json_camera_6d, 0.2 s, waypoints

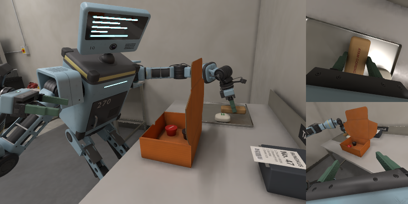R -283 13 483, 93 17 33, 29 22 -93, 110. L 455 35 896, 36 92 17, -36 30 -88, 55. Base. Camera 376, -8 -95 -30
{"right": {"position": [-0.283, 0.013, 0.483], "rotation": [0.236, -0.959, -0.157, 0.292, 0.224, -0.930], "gripper": 0.110}, "left": {"position": [0.455, 0.035, 0.896], "rotation": [0.861, -0.255, -0.440, -0.361, 0.304, -0.882], "gripper": 0.055}, "base": [0.000, 0.000, 0.000]}

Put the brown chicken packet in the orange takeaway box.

{"right": {"position": [-0.283, 0.013, 0.483], "rotation": [0.235, -0.959, -0.157, 0.292, 0.224, -0.930], "gripper": 0.110}, "left": {"position": [0.445, -0.006, 0.882], "rotation": [0.855, -0.248, -0.455, -0.377, 0.304, -0.875], "gripper": 0.051}, "base": [0.000, 0.000, 0.000]}
